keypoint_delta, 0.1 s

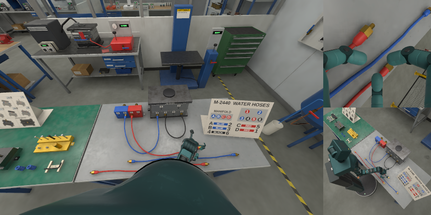R 254 765 234, 65 76 -4, 48 -45 -76, 34, tips 0 -26 137, 21 12 136, -22 13 136. Base. Camera 819, 0 78 63, 100 0 0

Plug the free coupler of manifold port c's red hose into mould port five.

R495501513493499533498510520t500500500i500500500m500500500 B500500500
